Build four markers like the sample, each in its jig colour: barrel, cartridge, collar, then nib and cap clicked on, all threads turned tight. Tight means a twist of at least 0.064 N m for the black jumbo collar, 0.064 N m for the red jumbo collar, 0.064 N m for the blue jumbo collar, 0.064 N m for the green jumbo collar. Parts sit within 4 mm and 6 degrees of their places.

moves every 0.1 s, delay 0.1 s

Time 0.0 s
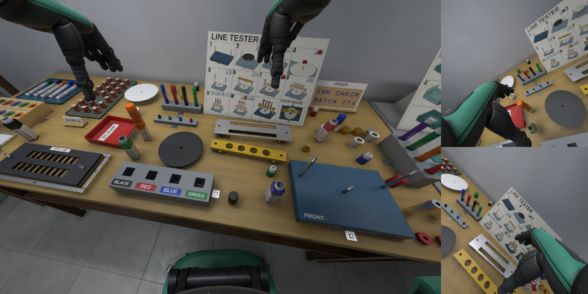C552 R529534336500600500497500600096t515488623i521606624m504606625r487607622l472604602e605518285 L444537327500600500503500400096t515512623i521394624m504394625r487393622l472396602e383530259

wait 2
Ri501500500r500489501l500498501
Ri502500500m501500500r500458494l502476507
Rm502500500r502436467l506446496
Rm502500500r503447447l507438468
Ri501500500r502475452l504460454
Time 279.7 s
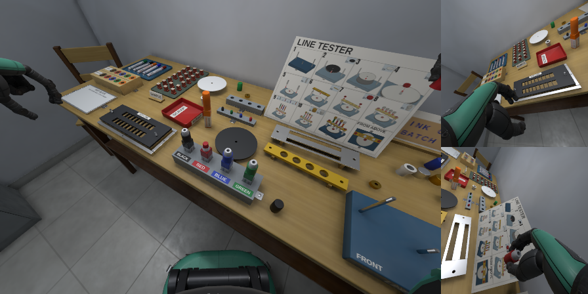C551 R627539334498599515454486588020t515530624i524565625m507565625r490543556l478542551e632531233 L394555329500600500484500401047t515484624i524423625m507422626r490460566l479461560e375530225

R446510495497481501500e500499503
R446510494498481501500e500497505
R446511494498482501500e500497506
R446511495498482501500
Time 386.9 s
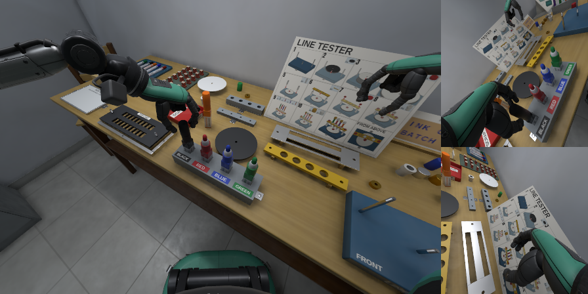C551 R604556337500600500477500597047t515516624i524578625m507578626r490541566l479539559e632532236 L478569327505600501413504451037t514479624i523427625m506427625r490458559l478459553e387528265

L500495500500500501500r500500504l501502503
L501487500500500502500l501501503
L505482502500500503500r500500502
L509483505499500503500r500500502l500500502
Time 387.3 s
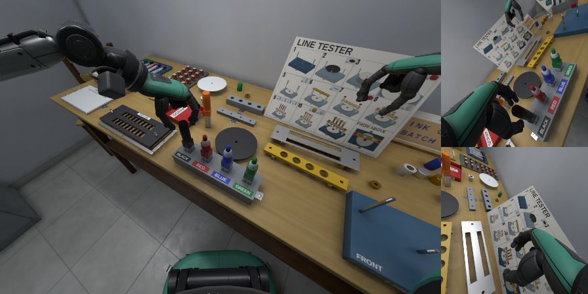C551 R604556337500600500477500597047t515516624i524578625m507578626r490541566l479539559e632532236 L478567327503600501413503451038t514480624i523427625m506426625r490459563l479461557e387527266

L512488507
L513495508500500501500r500501501l500500501
L511500507
L507501504r500501501
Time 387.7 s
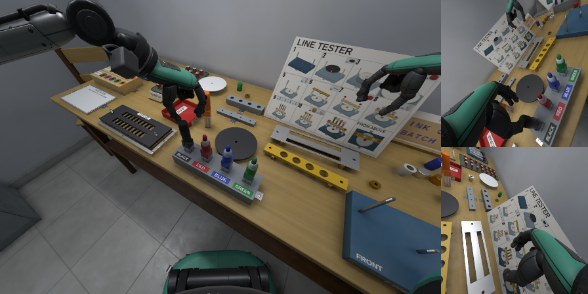C551 R604556337500600500477500597047t515516624i524578625m507578626r490541566l479539559e632532236 L483562329500600500413500451038t514480624i523427625m506426625r490459565l479461559e392524271

L503500502
hold
hold
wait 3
L500502499
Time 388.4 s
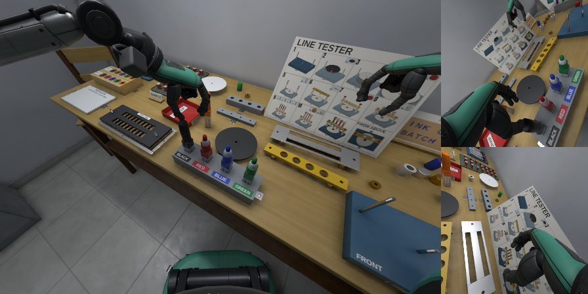C551 R604556337500600500477500597047t515516624i524578625m507578626r490541566l479539559e632532236 L485562331500600500413500451038t514480624i523427625m506426625r490460566l479461559e393524273

L500504498
L500506499
L500507500
L500508500
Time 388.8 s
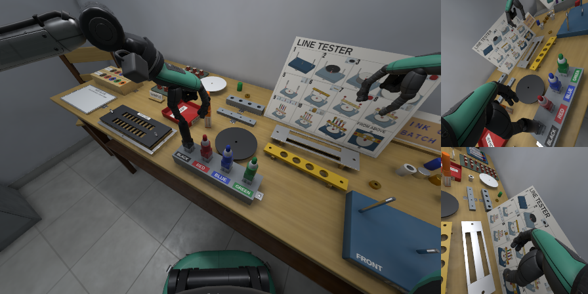C551 R604556337500600500477500597047t515516624i524578625m507578626r490541566l479539559e632532236 L485564331500600500413500451038t514480624i523427625m506426625r490460566l479461559e393525273

L500511500t501500501
L499513500
L499514501
Lt500502501
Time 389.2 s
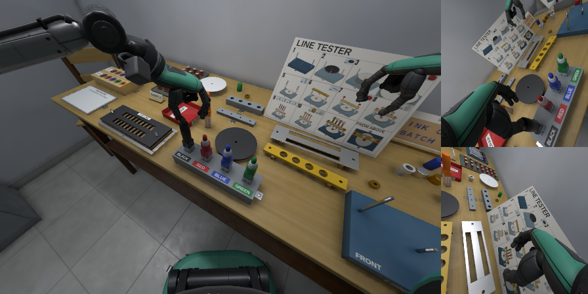C551 R604556337500600500477500597047t515516624i524578625m507578626r490541566l479539559e632532237 L485564331500600500413500451037t515479624i523427625m506426625r490460566l479461559e393525274

hold
Lt500502502
Lt500502502
R501499502 L499512500t500506502i500496500m501496500
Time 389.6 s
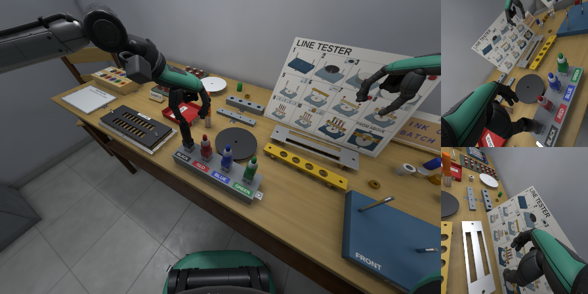C551 R604556337500600500477500597047t515516624i524578625m507578626r490541566l479539559e632532237 L485564331499600500413499451038t515479624i523427625m506426625r490460566l479461559e393525274

R508497500 L498505500t500507501i500495500e498498497
R516495498 L496496500500499499500t501507501
R527492495 L486486501501496498500t501506500
R537489491 L474479499501493498500t500502499
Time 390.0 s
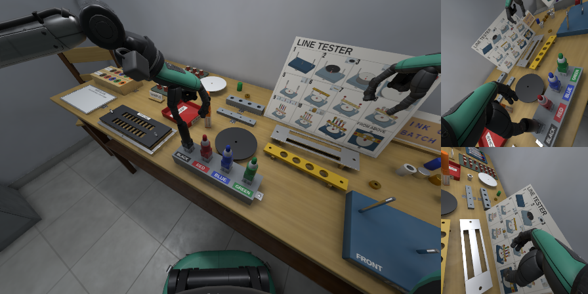C551 R609554336500600500477500597047t515516624i524578625m507578626r490541566l479539559e632533235 L483563330499600499413498450049t515486625i523422625m507423625r490460566l479461559e393524273

R543486488 L461484498501489499500t500498499
R547486488 L451493498500486500500
R549486489e499502501 L446498499500485500500
R549486490e500500504 L446499500500485500500
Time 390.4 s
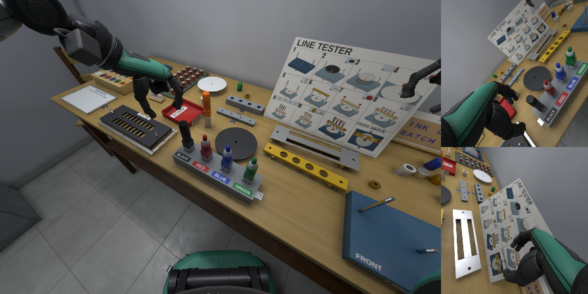C551 R626550332500600500477499597047t515516624i524578625m507578626r490541566l479539559e632535232 L468557330500600500422500438049t515486625i523422625m507422625r490460566l479461559e385524262

R548487489 L447499499500485500500
R548490489 L447498499500484500500
R544505489 L447499499499484500500
R539521491499499499500 L447499499499485501500
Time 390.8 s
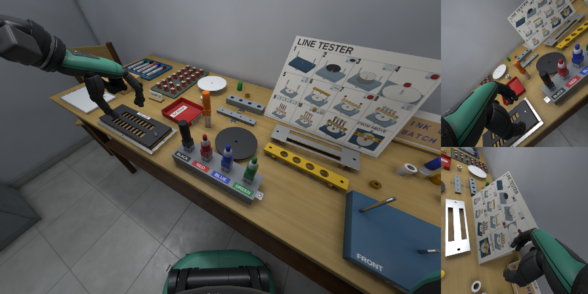C551 R649544326499600500476499597047t515516624i524578625m507578626r490541566l479539559e632533234 L442556330501600501441501419048t515485624i523422625m507422625r490460566l479461559e378527246

R534534492 L447499499499485501500
R530541493 L447499500500485500500
R528543493 L446499499500485500500
R527543493 L447498499500485501500
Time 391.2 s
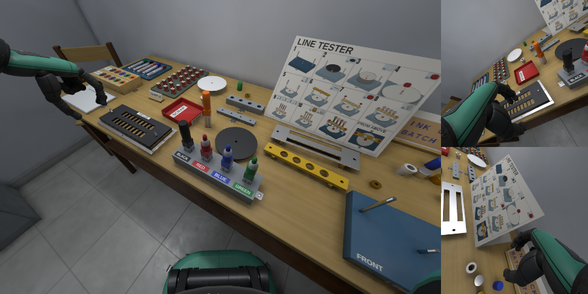C551 R664559323500600499475501597047t515516624i524578625m507578626r490541566l479539559e632534233 L419556329501600500461500408048t515485624i523422625m507422625r490460566l479461559e375529233

R526543493 L451499499500486501500
R526543494 L457499500500488500500
R524541494 L467499500500491500500
R521536495 L478500500500493501500
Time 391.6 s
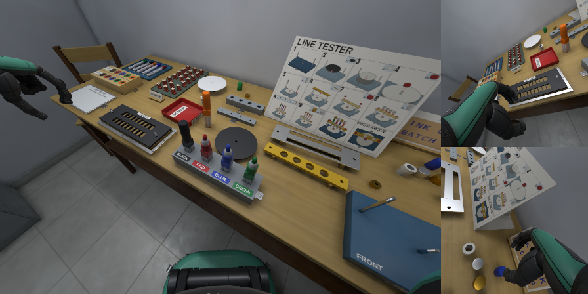C551 R674576321500600499475501597047t515516624i524578625m507578626r490541566l479539559e632535233 L400556329501600500478500403048t515485624i523422625m507422625r490460566l479461559e375530226

R514526497 L489500500
R507516498
R503509499
R501505499 L500500499
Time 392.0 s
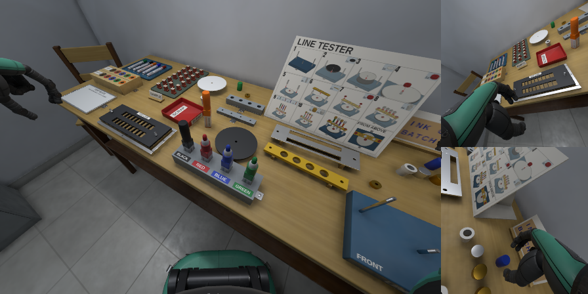C551 R680588319500600500475500597047t515516624i524578625m507578626r490541566l479539559e632533237 L394555329500600500484500401048t515485624i523422625m507422625r490460566l479461559e375530225

hold
R500500500
hold
hold
hold
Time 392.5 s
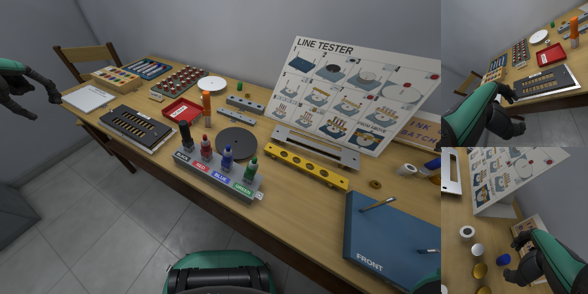C551 R681589319500600500475500597047t515516624i524578625m507578626r490541566l479539559e632533238 L394556329500600500484500401048t515485624i523422625m507422625r490460566l479461559e375530224

R498504500
R497510500
R498514499
R499516499
R500514500
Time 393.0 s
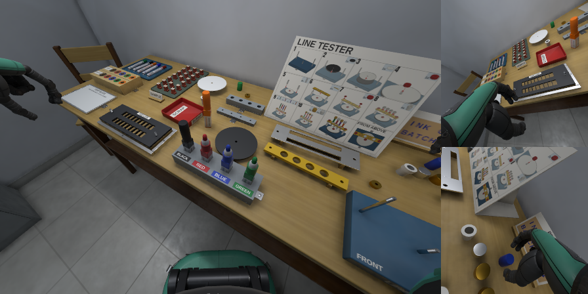C551 R680592319500600500475500597047t515516624i524578625m507578626r490541566l479539559e632534238 L394556329500600500484500401048t515485624i523422625m507422625r490460566l479461559e375530225

R500511500
R500505500
hold
R500500499
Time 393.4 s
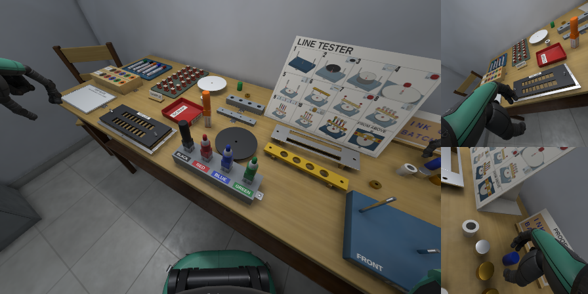C551 R680598319500600500475500597047t515516624i524578625m507578626r490541566l479539559e631534239 L394556329500600500484500401048t515485624i523422625m507422625r490460566l479461559e375530224

hold
Rt500503500i500497500m499497500
Rt500508500i500492500m499491500
Rt500512500i500488500m500488500
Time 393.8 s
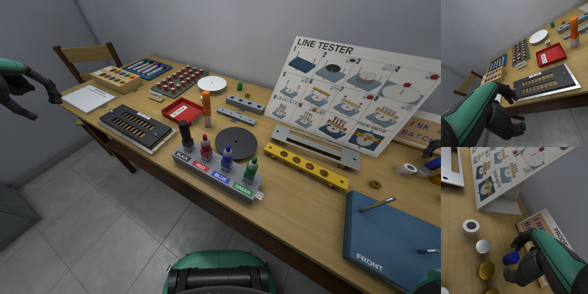C551 R680598319500600500475500597047t515516624i524578625m507578626r490541566l479539559e631534238 L394556329500600500484500401048t515485624i523422625m507422625r490460566l479461559e375530225

Rt500511500i500488500m500489500
Rt500504500i500495500m500494500
Rt500504500i500496500m500497500
Rt500507498i499496499m500496498
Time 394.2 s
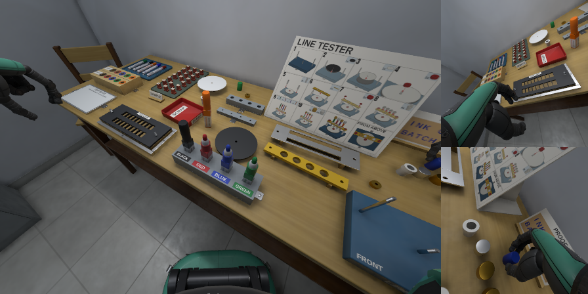C551 R680598319500600500475500597024t516527625i524565625m506566626r490541566l479539559e631534238 L394556329500600500484500401048t515485624i523422625m507422625r490460566l479461559e375530224

Rt502523492i498489496m500489495r500500497l500501498
Rt504535484i497483493m499483491l501500497
Rt503530488i498486495m499485493r500500497
R500498500t502525490i499487496m499485494r500500497l501500498
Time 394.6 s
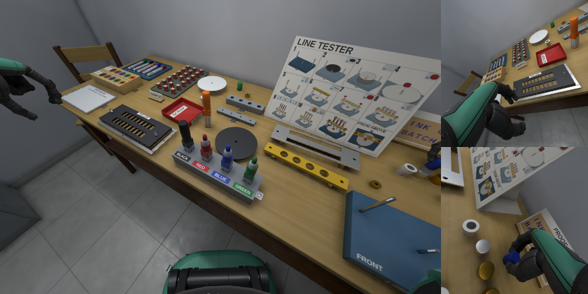C551 R680598319500600500475500597018t516530624i523563625m506564625r490541564l479540558e631534238 L394556329500600500484500401048t515485624i523422625m507422625r490460566l479461559e375530224

R500490500t500518494i499491497m500489496r500500497l501500498
R498480501t500516495i499492498m500490496l500500498
R491467504500500501500t499513496i499494498m500491497r500500497l500500498
R485457507500501501500t499512497m500492497l500500498
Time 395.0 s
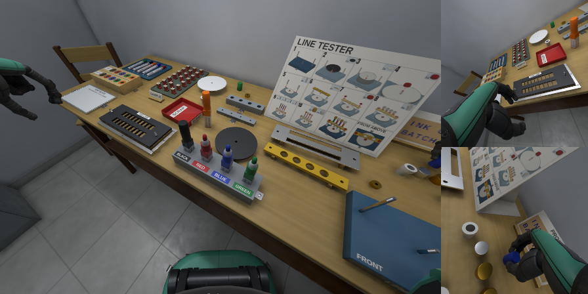C551 R679594319500600500476500597018t516530624i524562625m506564625r490540561l479539555e632534237 L394556329500600500484500401048t515485624i523422625m507422625r490460566l479461559e375530224

R481452508500502500500i499495499r500501497l500501498
R477451509t500513496l500501498
R475450509500502500500t501515496i499495499m500491497r500501498
R475450509500502500500i499494498l500501499
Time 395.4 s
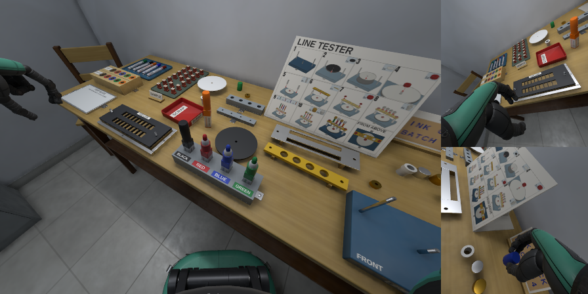C551 R673577322500600500477500597019t515529624i524562625m506564625r490541558l479540553e632534232 L394556329500600500484500401048t515485624i523422625m507422625r490460566l479461559e375530225

R475450509500502500500t501514496r499501499l500501499
R473452509500502500500t501513497i499495499
R468459510500502501500t501512497i499496499m499492497r499501499l500501499
R461469512499502501500r500501499
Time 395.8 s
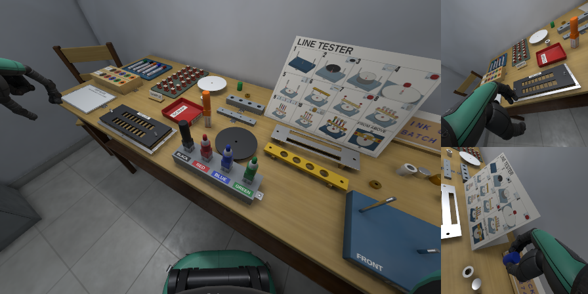C551 R660553326501600500481500598019t515529624i524562625m506564626r490542557l478541551e632532233 L394556329500600500484500401048t515485624i523422625m507422625r490460566l479461559e375530225

R453483513499502500500t501511497m500493498
R448496512500502500500t501509498i499497499m500494498
R446502510r500501500
R445504509500501501500t500508498
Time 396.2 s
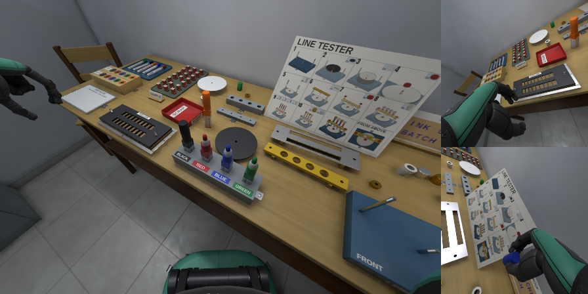C551 R641544331501600500484500599019t515529624i524562625m506564626r490543556l478542551e632531234 L394556329500600500484500401048t515485624i523422625m507422625r490460566l479461559e375530224

R444504508500502501500i500497499
R444505506500502501500
R445504504500502501500
R444504502500502500500
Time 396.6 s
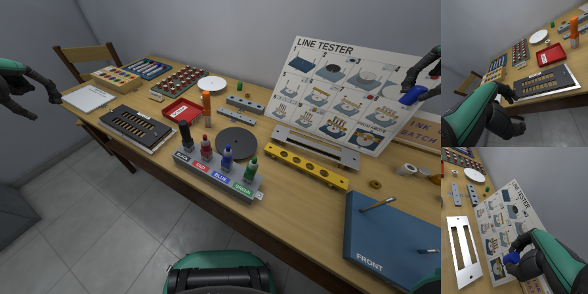C551 R620546334500600500486500599020t515529624i524563625m506564626r490543556l478542551e632531235 L394556329500600500484500401048t515485624i523422625m507422625r490460566l479461559e375530225

R444504500500502500500
R444505499500502501500
R445504497500502501500
R445504495
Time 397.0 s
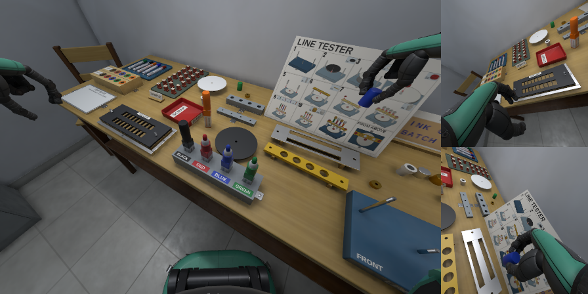C551 R592548335500600500490500600020t515529624i524563625m506564626r490543556l478542551e631529240 L394556329500600500484500401048t515485624i523422625m507422625r490460566l479461559e375530225

R445504493500502500500e495486521 Le500501500
R445504491
R446503489500502501500
R446505488499502501500
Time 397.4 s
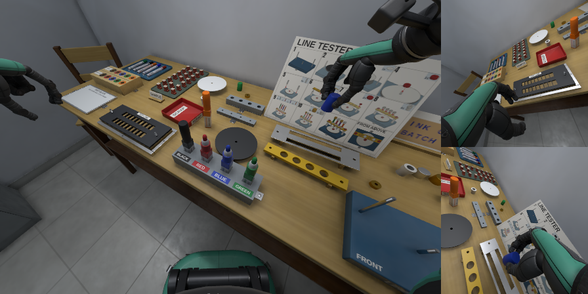C551 R568550332501600500493500600020t515529624i524563625m506564626r490543556l478542551e629523249 L394556329500600500484500401048t515485624i523422625m507422625r490460566l479461559e375530225

R446504487500502500500e484480532
R446504485500502500500e480477533
R447504483500502501500
R448504481500502501500
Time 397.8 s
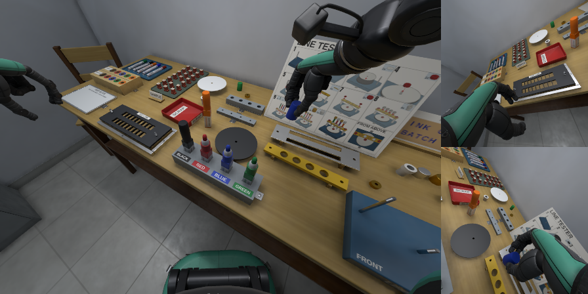C551 R548552327501600500495500600020t515529624i524563625m506564626r490543556l478542551e622515263 L394556329500600500484500401048t515485624i523422625m507422625r490460566l479461559e375530225

R449504480500502500500
R450504479499502500500e461477533
R453504479499502500500
R458504481500502501500
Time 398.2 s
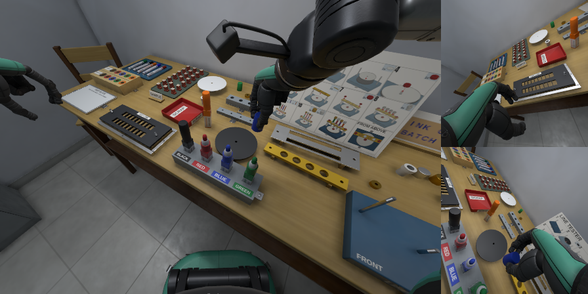C551 R522554317501600500499500600020t515529624i524563625m506564626r490543556l478542551e607506278 L394556329500600500484500401048t515485624i523422625m507422625r490460566l479461559e375530225

R471505485
R484506491500501500500
R493505496 L501499500
R496502498
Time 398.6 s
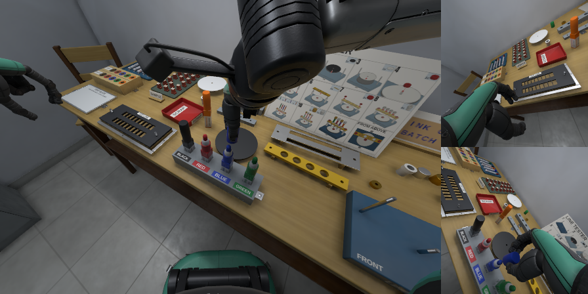C551 R509556311500600500501500600020t515529624i524563625m506564626r490543556l478542551e594501286 L394556329500600500484500401048t515485624i523422625m507422625r490460566l479461559e375530225

R498500499
hold
hold
hold
hold
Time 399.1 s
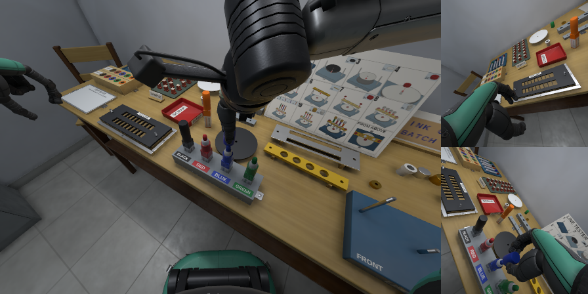C551 R508557310500600500501500600020t515529624i524563625m506564626r490543556l478542551e593501287 L394556329500600500484500401048t515485624i523422625m507422625r490460566l479461559e375530225

R500503499
R499506498501500499500
R499507499
R500507499501500499500
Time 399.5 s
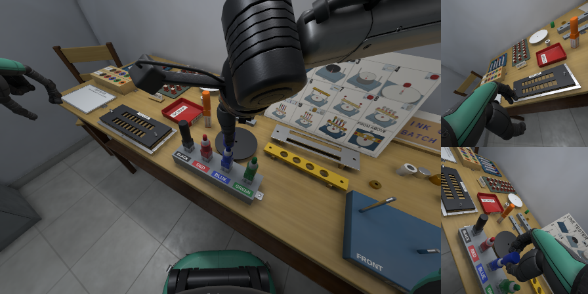C551 R507558310501600500501500600020t515529624i524563625m506564626r490543556l478542551e592502287 L394556329500600500484500401048t515485624i523422625m507422625r490460566l479461559e375530225

R500509499e498499501
R500510500
R500510500
R500510499
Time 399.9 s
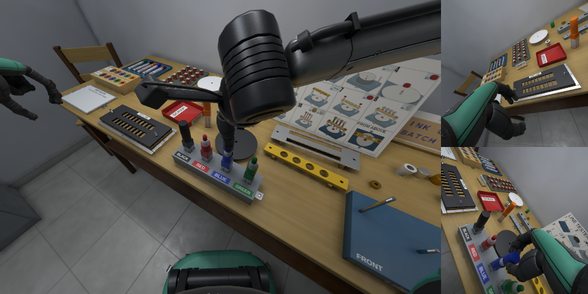C551 R507562310502600501501499600020t515529624i524563625m506564626r490543556l478542551e591502288 L394556329500600500484500401048t515485624i523422625m507422625r490460566l479461559e375530225

R500509500
R500508500
R500507500
R500505500
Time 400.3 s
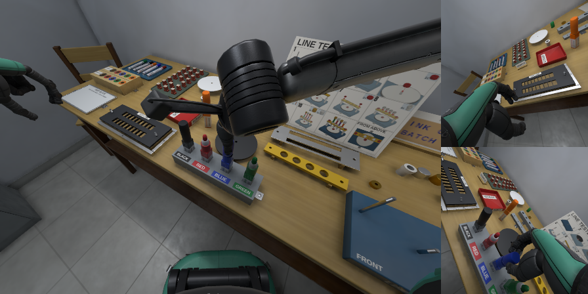C551 R507566310502600501501499600020t515529624i524563625m506564626r490543556l478542551e591504289 L394556329500600500484500401048t515485624i523422625m507422625r490460566l479461559e375530225

R501503500
R501502500
hold
Rt501509497i499497499m500493497
Rt501510497
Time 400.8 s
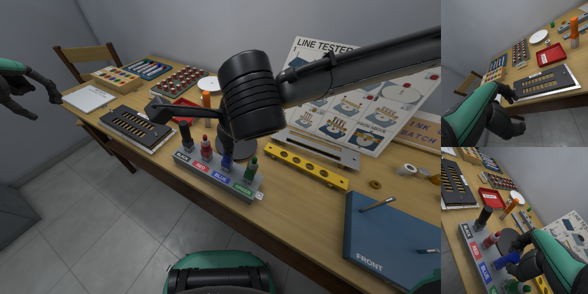C551 R507568310502600501501499600020t515529624i524562625m506564626r490543556l478542551e591505290 L394556329500600500484500401048t515485624i523422625m507422625r490460566l479461559e375530225

Rt501511497i499496499
Rt500510498m500494498
Rt500503500i500499500m500498500
Rt500499500i500501500m500501500
Rt500499500i500502500m500502500
Rt500498500i500502500m500502500
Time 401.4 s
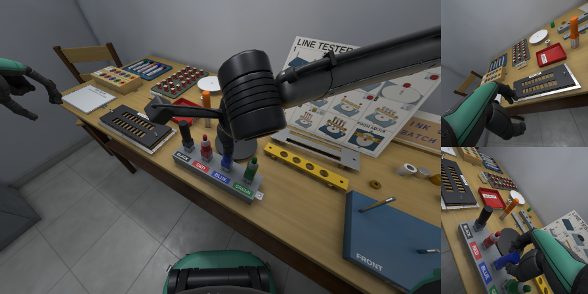C551 R507568310502600501501499600022t516527624i524563625m506565626r490543556l478542551e591505290 L394556329500600500484500401048t515485624i523422625m507422625r490460566l479461559e375530225

Rt500498500i500503500m500503500
Rt500494500i500506500m500506500r500499501l500499501
Rt500494500i500508500m500507500r500500503
Rr500499505l501498505
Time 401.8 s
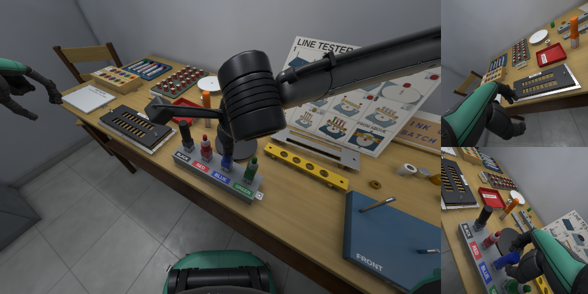C551 R508568310502600501501499600030t516523624i524568625m506570626r490543556l478542551e591505290 L394556329500600500484500401048t515485624i523422625m507422625r490460566l479461559e375530225

Ri500504500r500497505l501499504
Rr500498506l501499506
Rr500500503l500499504
R500498500r500501503l500499504
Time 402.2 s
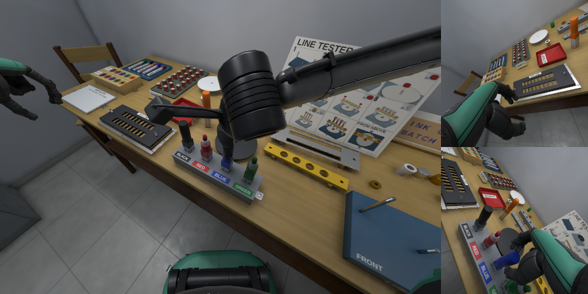C551 R508568310502600501501499600038t515520624i524573625m506573626r490540563l479540557e591505290 L394556329500600500484500401048t515485624i523422625m507422625r490460566l479461559e375530225

R500491500r500500502l500500502
R500484502499500501500
R501483507
R501485511499500501500
